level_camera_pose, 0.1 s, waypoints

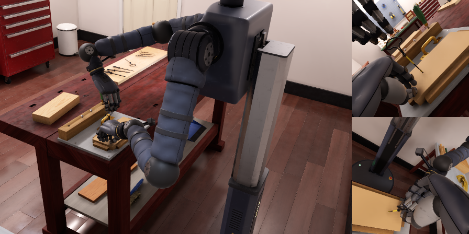R -208 689 1255, 0 100 -1, 76 -1 -65, 29, tips 15 25 124, 21 69 126, 4 69 126, -13 69 121, -27 72 109. L -201 811 1197, -26 92 28, 63 38 -68, 1, tips 15 -39 124, 21 -55 126, 4 -55 125, -12 -56 122, -28 -58 109. Base. Camera 848, 4 50 87, 100 -7 0
R448672564500600499576499435029t500500500i500500500m500500500r500500500l500500500 L450703549474592528563538432001t500500500i500500500m500500500r500500500l500500500 B500500500

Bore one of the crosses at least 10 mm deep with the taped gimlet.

R447672564500600500586500449029i499501500l500499500 L450705549475593527563537432020t499518503
